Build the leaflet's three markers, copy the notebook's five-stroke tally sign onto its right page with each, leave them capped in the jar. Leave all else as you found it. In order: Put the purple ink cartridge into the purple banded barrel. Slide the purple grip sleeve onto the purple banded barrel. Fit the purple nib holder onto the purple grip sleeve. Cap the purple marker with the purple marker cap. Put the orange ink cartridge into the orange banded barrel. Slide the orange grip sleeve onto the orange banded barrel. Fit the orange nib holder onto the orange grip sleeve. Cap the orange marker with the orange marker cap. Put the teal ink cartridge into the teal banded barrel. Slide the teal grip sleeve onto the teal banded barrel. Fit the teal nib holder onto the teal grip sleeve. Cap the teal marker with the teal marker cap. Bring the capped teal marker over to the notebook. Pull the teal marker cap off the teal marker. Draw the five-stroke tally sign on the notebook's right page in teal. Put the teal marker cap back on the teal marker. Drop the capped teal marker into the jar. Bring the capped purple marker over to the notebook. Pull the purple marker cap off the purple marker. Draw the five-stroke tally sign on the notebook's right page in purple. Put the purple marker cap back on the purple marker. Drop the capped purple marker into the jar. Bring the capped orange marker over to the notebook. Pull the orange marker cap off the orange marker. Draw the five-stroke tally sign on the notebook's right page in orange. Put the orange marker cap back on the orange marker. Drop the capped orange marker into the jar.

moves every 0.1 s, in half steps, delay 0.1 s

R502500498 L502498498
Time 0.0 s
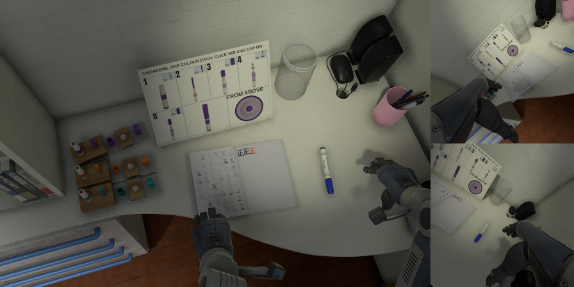C567 R595732316500600500488500599096t515488623i521606624m504606625r487607622l472604602e590736238 L504729286500600500511500401096t515512623i521394624m504394625r487393622l472396602e473728211

hold
Li501500500r500511501l500502501
Li502500500m501500500r500542494l502524507
Li502500500m502500500r502563467l506554496
Lr503551448l507561468
R502498498 Ll505539455
Ll501511465
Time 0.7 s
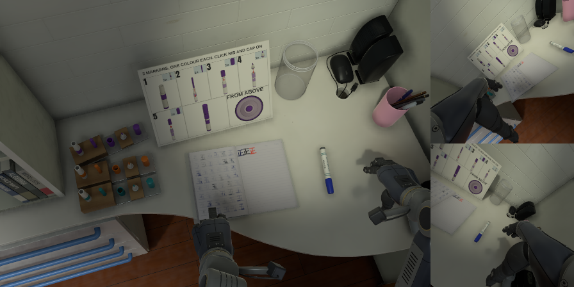C567 R595733316500600500488500599096t515488623i521606624m504606625r487607622l472604602e590736238 L504729286500600500511500401096t515512623i523394624m506394625r490460581l478459587e473728211

Ll500499484
Lt500499500i501502501m500501500r500499495l500499494
L502492498t500491501i501512501m500509500l501500497
L502480498t500489501i500514501m500512500
L502480498t500485501i500512500m500512500r500500499
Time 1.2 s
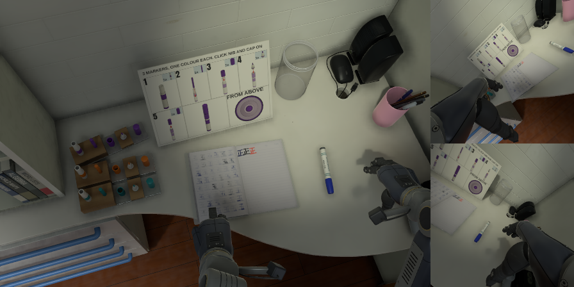C567 R595732316500600500488500599096t515488623i521606624m504606625r487607622l472604602e590735239 L504729286500600500512500401096t515510624i524399626m506396625r490460567l479461561e472728211

Lt500488500i500510499m500512500
Lt500487500i500511500m500512500
Lt500486500i500512500m500512500
Lt500487500i500513500m500512500
Lt500490500i500512500m500512500
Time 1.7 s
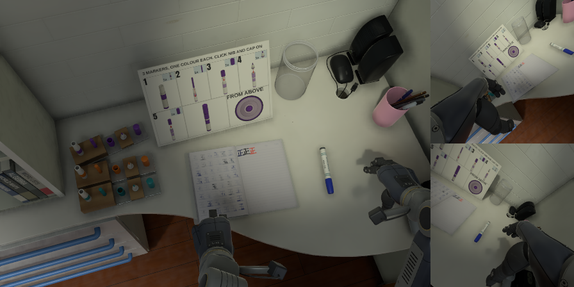C567 R595732316500600500488500599096t515488623i521606624m504606625r487607622l472604602e590736239 L504727286500600500511500401056t515489624i524419625m506417625r490460566l479461560e471726213

L502498498t500491500i500512500m500512500
L504498496t500491500i500510500m500512500
Lt500490500i500505500m500505500
Lt500497500i500503500m500505500
L502498498t500496500
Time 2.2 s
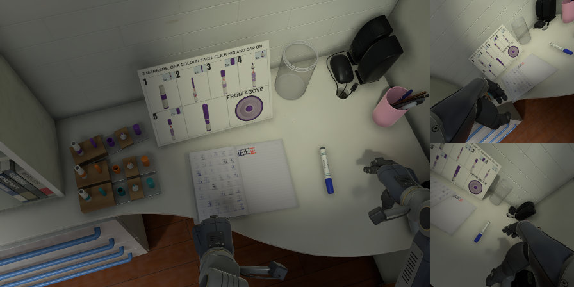C567 R595732316500600500488500599096t515488623i521606624m504606625r487607622l472604602e590736239 L504726286500600500511500401022t515472625i524436625m506434625r490460566l479461560e471726213

Lt500497499i500503499m500503499r500500499l500500499
Lt500498500i500501500m500502500 B501501499
Lt500495499i499503499m500503499 B504509493
Lt500501500i500499500m501500500 B509522484
Lt500501500r500500501 B515536474
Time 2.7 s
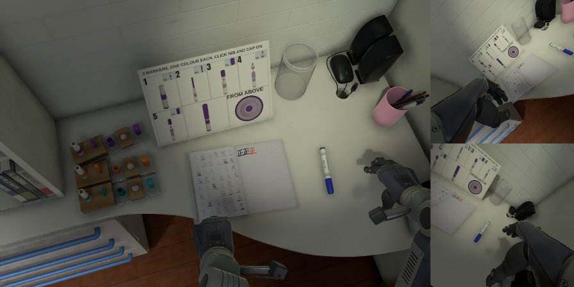C567 R596732316500600500490500599096t515488623i521606624m504606625r487607622l472604602e586735240 L504726287500600500510500400014t515468624i523439625m506438625r490460566l479461559e467726217

B520546467
B522551463
B522550463
B520543468
B515533475
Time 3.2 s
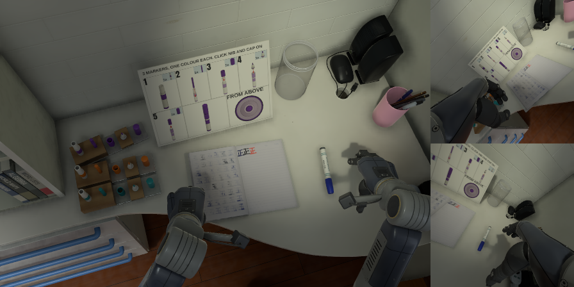C567 R583732322500600500501500600096t515488623i521606624m504606625r487607622l472604602e568735245 L489727304500600500499500400017t515469624i524437625m507437625r490460566l479461559e447726236

B508520485
hold
hold
hold
hold
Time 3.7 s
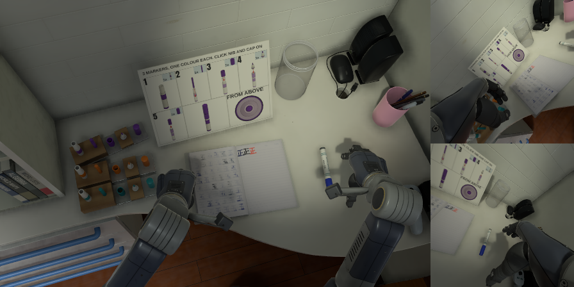C567 R581732324500600500506500600096t515488623i521606624m504606625r487607622l472604602e561736249 L486726310500600500493500400017t515469624i524437625m507437625r490460566l479461559e439726246

hold
hold
hold
hold
hold
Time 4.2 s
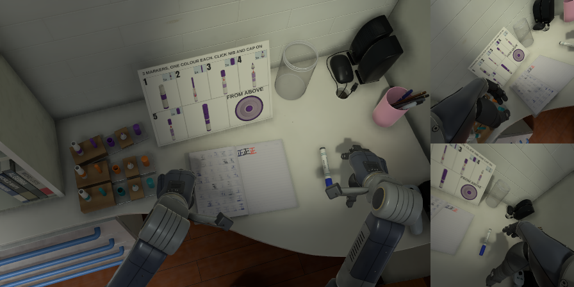C567 R580732324500600500506500600096t515488623i521606624m504606625r487607622l472604602e561735249 L485727311500600500494500400017t515469624i524437625m507437625r490460566l479461559e439726245

hold
E506498
E526493
E555485
E577479
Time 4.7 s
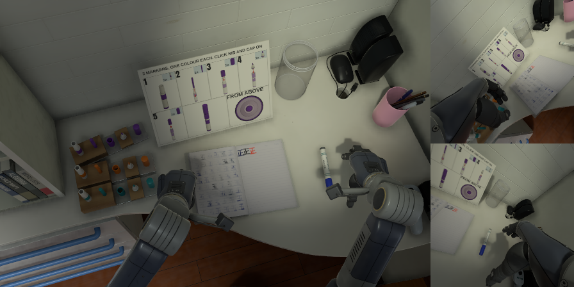C567 R580732324500600500506500600096t515488623i521606624m504606625r487607622l472604602e561736249 L485726311500600500494500400017t515469624i524437625m507437625r490460566l479461559e439726245

E581477
E562482
hold
hold
hold
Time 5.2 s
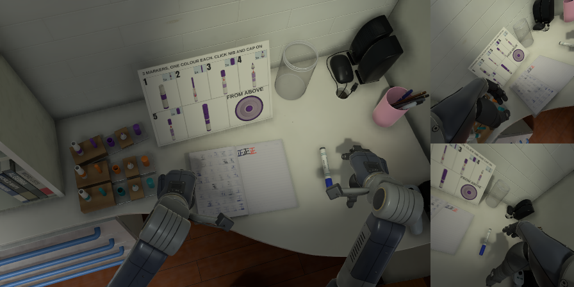C567 R580732324500600500506500600096t515488623i521606624m504606625r487607622l472604602e561736249 L485726311500600500494500400017t515469624i524437625m507437625r490460566l479461559e439726245

hold
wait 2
L497500501
L478508516500496500500
L456518532500492500500
L437526544500488500500
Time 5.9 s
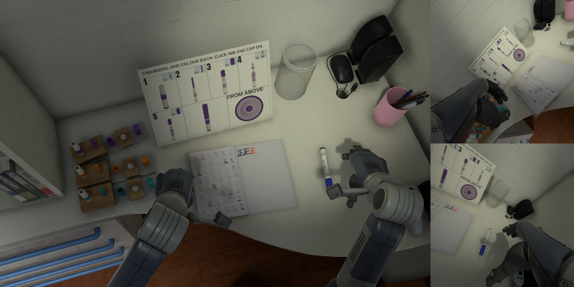C567 R581732324500600500506500600096t515488623i521606624m504606625r487607622l472604602e561735249 L483727312500600500495500400017t515469624i524437625m507437625r490460566l479461559e439726244

L428530552500486500500
L425532555502486501500e496498488
L425532555502486501500
L423530552502486501500
L425530555501486503500
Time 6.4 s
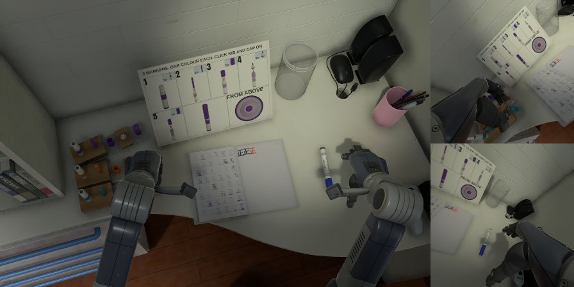C567 R580732324500600500506500600096t515488623i521606624m504606625r487607622l472604602e561736249 L463736326501600499507499400017t515469624i524437625m507437625r490460566l479461559e439727240

L425530555501486503500
L425530555502486501500e489484520
L425530555502486501500e486482523
L425530555502486501500e488482530
L425530555502484501500e490482535
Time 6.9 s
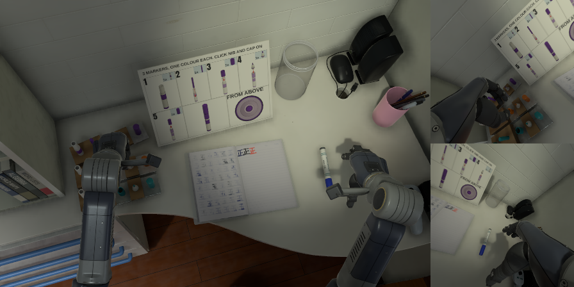C567 R580733324500600500506500600096t515488623i521606624m504606625r487607622l472604602e561736249 L440746343501600499521499402017t515469624i524437625m507437625r490460566l479461559e436723247

L426530557501484503500
L427528556501486503500
L430528552502488501500
L444520542504490501500
L463512530503492503500
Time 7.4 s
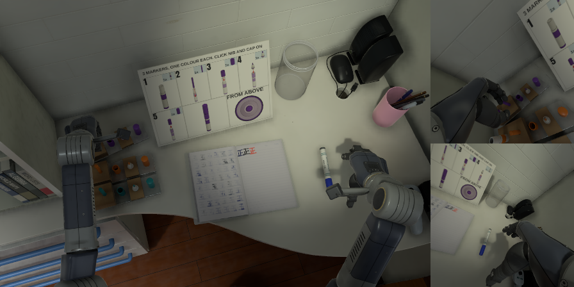C567 R580732324500600500506500600096t515488623i521606624m504606625r487607622l472604602e561736249 L421754357501600499533498406017t515469624i524437625m507437625r490460566l479461559e434718256

L480506516
L489502509502498501500
hold
L502498501
hold
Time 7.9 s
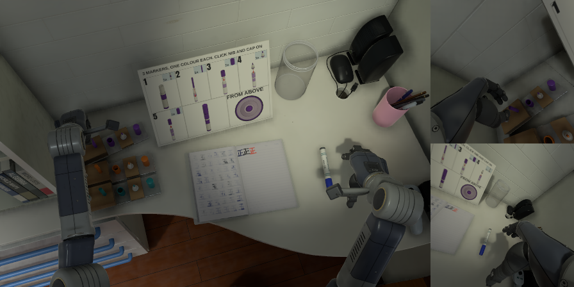C567 R580732324500600500506500600096t515488623i521606624m504606625r487607622l472604602e561736249 L415756362500600500536500407017t515469624i524437625m507437625r490460566l479461559e434716261

hold
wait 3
L501510496500498500500
L503524497
L503532497e504506499
L503528497
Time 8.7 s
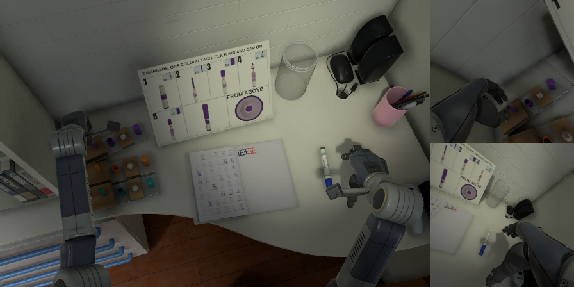C567 R580732324500600500506500600096t515488623i521606624m504606625r487607622l472604602e561736249 L415759362500600500537500407017t515469624i524437625m507437625r490460566l479461559e435717260

L501516496
hold
hold
Lt500497500i500503500m500504500
Lt500496500i500504500
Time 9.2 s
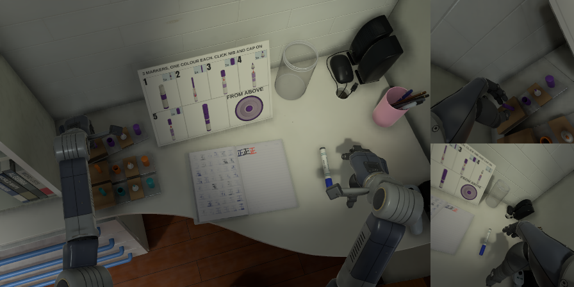C567 R580732324500600500506500600096t515488623i521606624m504606625r487607622l472604602e561736249 L415763362500600500537500407017t515469624i524437625m507437625r490460566l479461559e436718260

Lt500496500m500505500
Lt500496500i500504500m500505500
Lt500496500i500504500m500505500
Lt500496500i500504500m500505500
Lt500496500i500504500m500505500
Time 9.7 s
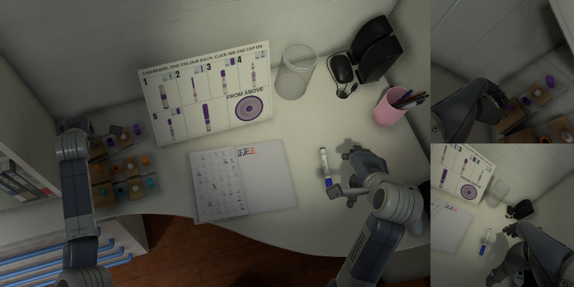C567 R580732324500600500506500600096t515488623i521606624m504606625r487607622l472604602e561736249 L415763362500600500537500407004t515463624i524443625m507445625r490460566l479461559e436718260

Lt499500500i500501500m499502500
Lt500498499m499500499r500500498
Li499500499l500499499
Lt501495499i499502500m500501500r500500497l500499498
Lm500502500
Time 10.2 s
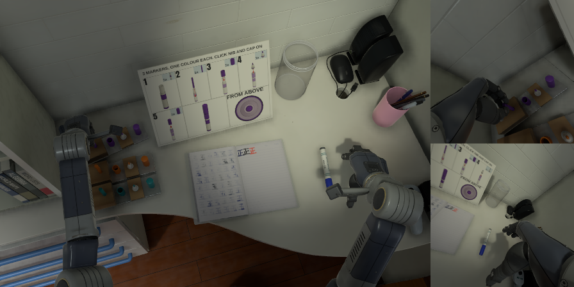C567 R580732324500600500506500600096t515488623i521606624m504606625r487607622l472604602e561736249 L415763362500600500537500407002t515463624i524444625m506447625r490460565l479461558e436718260

L503498499t500497500
L503496499i500504498m500502499l500500499
L501480498r500499499
L501460498i500503499
L503450499
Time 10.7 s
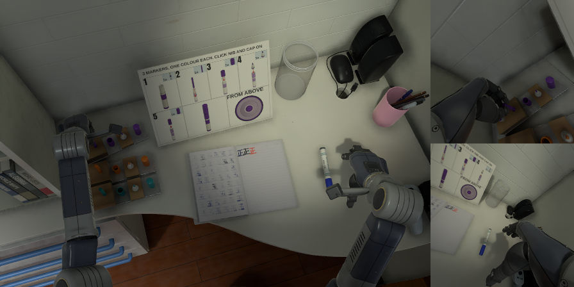C567 R580732324500600500506500600096t515488623i521606624m504606625r487607622l472604602e561736249 L415761362500600500537500407001t515462625i524445625m506448625r490459563l479460557e436717260

L503448499
L496438494499500502500
L488426492e478468503
L477424486t501496499i499502499e475464500
L468432481
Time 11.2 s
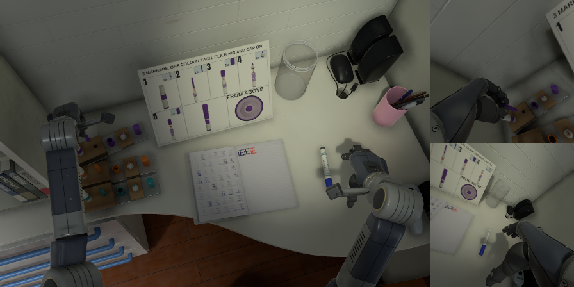C567 R580732324500600500506500600096t515488623i521606624m504606625r487607622l472604602e561736249 L413744361499600500537500407001t515462625i524445626m506448625r490459562l479460556e432712261

L467458480
L470484484
L479498489
L488498492
hold
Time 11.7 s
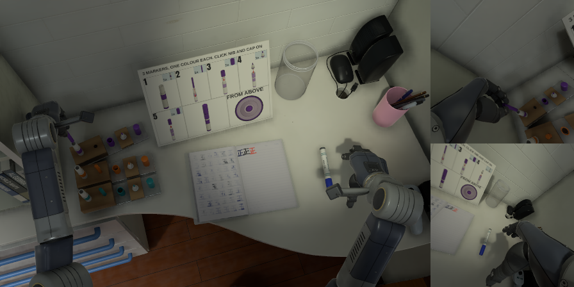C567 R580732324500600500506500600096t515488623i521606624m504606625r487607622l472604602e561736249 L405737357500600500537500407001t515462625i524444626m506448625r490459562l479460556e428707259

hold
hold
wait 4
L501504496501500498500
L502508494501500496500
L502506494501500496500
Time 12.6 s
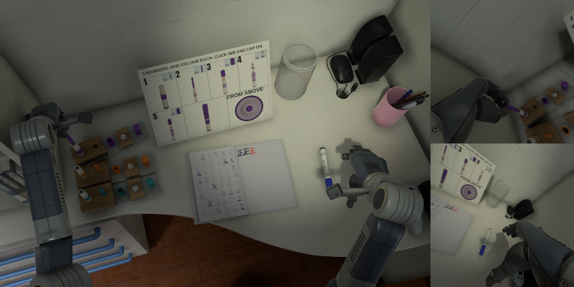C567 R580732324500600500506500600096t515488623i521606624m504606625r487607622l472604602e561736249 L405738357501600500537500407001t515462625i524444626m506448625r490459562l479460556e428708258

hold
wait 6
L503498497
L503500497
L501508496
L501512496
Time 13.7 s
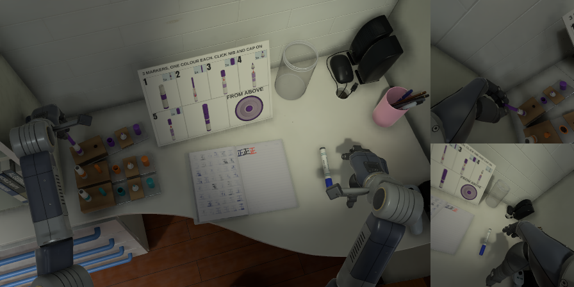C567 R580732324500600500506500600096t515488623i521606624m504606625r487607622l472604602e561736249 L405739356502600500537500407001t515462625i524444626m506448625r490459562l479460556e429709258

hold
L501500498
hold
L503498499
hold
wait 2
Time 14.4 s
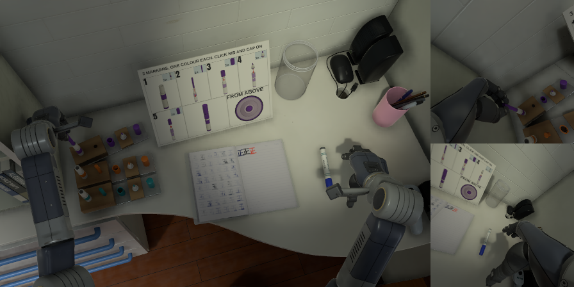C567 R580732324500600500506500600096t515488623i521606624m504606625r487607622l472604602e561736249 L405741356502600500537499407001t515462625i524444626m506448625r490459562l479460556e429710258

hold
L503512499
L503526499
L503538497
L501542496
L501546498e508512496
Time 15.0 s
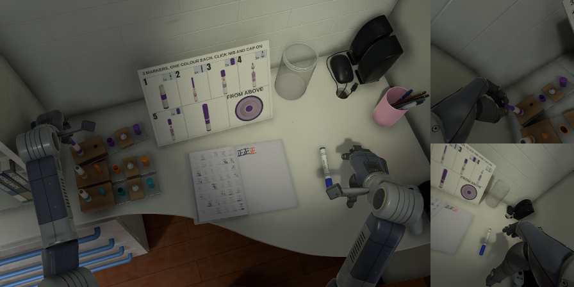C567 R580732324500600500506500600096t515488623i521606624m504606625r487607622l472604602e561736249 L405749356502600500537499407001t515462625i524444626m506448625r490459562l479460556e431713257

L503542499t501497499m500501500
L501524496t500499500i500501500m500501500
L503506497t500501500i500499500m500499500
Lt500502500i500498500m500497500
Lt500503500i500496500m500496500
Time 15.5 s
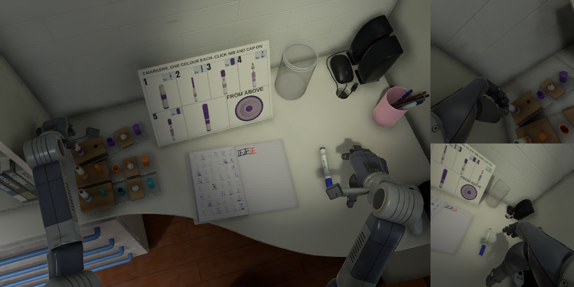C567 R580732324500600500506500600096t515488623i521606624m504606625r487607622l472604602e561736249 L405755356502600500537499407003t515463625i524443626m506447625r490459562l479460556e432715257

L501498498t500505500i500495500m500495500
Lt500506500i500495500m500492500r500500502l500500501
Ll500500502
Ll500501502
Lr500500502l500500501
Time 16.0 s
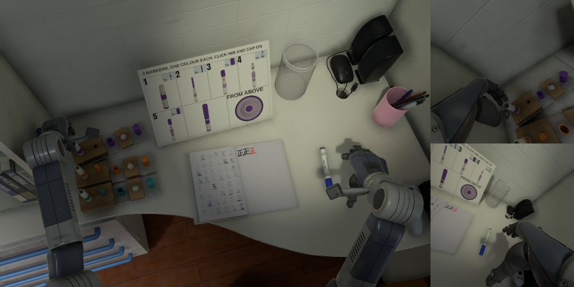C567 R580732324500600500506500600096t515488623i521606624m504606625r487607622l472604602e561736249 L405755356502600500537499407016t515469625i524437626m506438625r490459564l478460558e432715257

Ll500500501
Lr500501501
hold
Lt500499500
hold
L503496499
L503486499
L506476500t500503500i499497500m500496500
L532480513t500506500i499494500m500493500
L558494528
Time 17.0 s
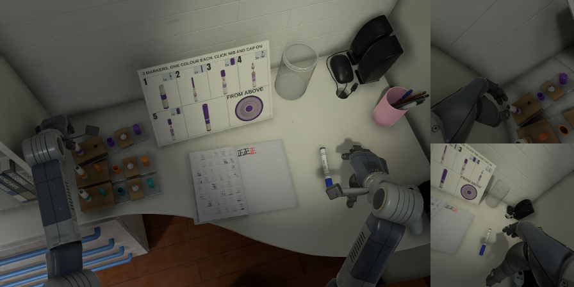C567 R580732324500600500506500600096t515488623i521606624m504606625r487607622l472604602e561736249 L406752357502600500537500407019t515470625i524436626m506436625r491460566l478460559e432714257

L573514535499500502500
L569530534
L552554526e519514519
L535570516e520516511
L521560507501500503500
